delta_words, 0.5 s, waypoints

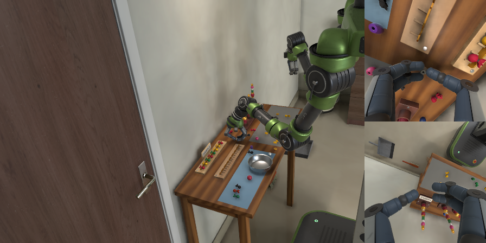R 528 852 1827, 0 100 0, -4 0 -100, 24, tips 0 -21 129, 12 20 130, -12 20 131. L 145 1065 1517, 0 100 -1, -99 0 17, 3, tips 0 10 129, 12 -10 130, -12 -10 130. Base. Camera 1880, -8 51 86, 99 15 0

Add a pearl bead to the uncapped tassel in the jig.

R right 0 close 1t500500500i500500500m500501500 L right 60 up 159 away 106 cw 1 close 3t500499499i500501499m500502499 B500500500
